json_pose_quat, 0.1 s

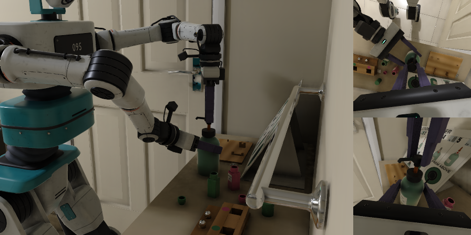R 501 171 93, 55 72 -42, 79 -61 0, 73. L 500 167 193, 0 0 -100, -24 97 0, 29. Base. Camera 674 -901 503, -25 93 -28, 97 25 -1
{"right": {"position": [0.501, 0.171, 0.093], "rotation": [0.238, -0.755, -0.374, -0.483], "gripper": 0.073}, "left": {"position": [0.500, 0.167, 0.193], "rotation": [0.001, -0.119, 0.993, -0.002], "gripper": 0.029}, "base": [0.000, 0.000, 0.000]}

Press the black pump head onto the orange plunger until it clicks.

{"right": {"position": [0.501, 0.171, 0.092], "rotation": [0.237, -0.757, -0.374, -0.481], "gripper": 0.063}, "left": {"position": [0.499, 0.168, 0.189], "rotation": [-0.001, -0.119, 0.993, -0.001], "gripper": 0.000}}
